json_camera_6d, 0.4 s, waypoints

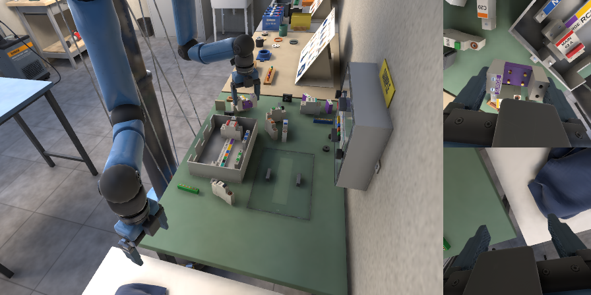R -178 235 669, 8 74 67, -45 63 -64, 94. L 101 -200 1106, 9 74 67, -96 25 -14, 84. Base. Camera 738, -8 -74 -67
{"right": {"position": [-0.178, 0.235, 0.669], "rotation": [0.890, 0.246, -0.384, -0.448, 0.627, -0.637], "gripper": 0.094}, "left": {"position": [0.101, -0.200, 1.106], "rotation": [0.266, 0.630, -0.729, -0.959, 0.247, -0.136], "gripper": 0.084}, "base": [0.000, 0.000, 0.000]}

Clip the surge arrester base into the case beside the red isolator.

{"right": {"position": [-0.178, 0.235, 0.669], "rotation": [0.890, 0.246, -0.384, -0.448, 0.628, -0.637], "gripper": 0.094}, "left": {"position": [0.032, -0.125, 1.037], "rotation": [-0.221, 0.668, -0.711, -0.971, -0.085, 0.222], "gripper": 0.073}, "base": [0.000, 0.000, 0.000]}
